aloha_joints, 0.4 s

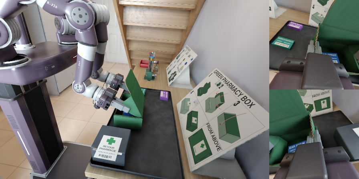R joints -28 41 61 90 29 -80 8, 468 -94 110, 93 -5 -37, -6 -100 -2, 6. L joints -31 47 50 98 32 -81 10, 465 83 111, 92 5 -38, 6 -100 1, 6. Torso joints 811. Base. Camera 553 -575 475, -10 87 -48, 99 15 6
[-0.538, 0.823, 0.877, 1.712, 0.554, -1.410, 0.167, 0.06, -0.486, 0.719, 1.073, 1.572, 0.504, -1.388, 0.139, 0.06, 0.811, 0.000, 0.000, 0.000]

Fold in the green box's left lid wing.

[-0.496, 0.905, 0.997, 1.582, 0.459, -1.623, 0.119, 0.00, -0.439, 0.842, 1.136, 1.468, 0.400, -1.615, 0.093, 0.00, 0.808, 0.000, 0.000, 0.000]
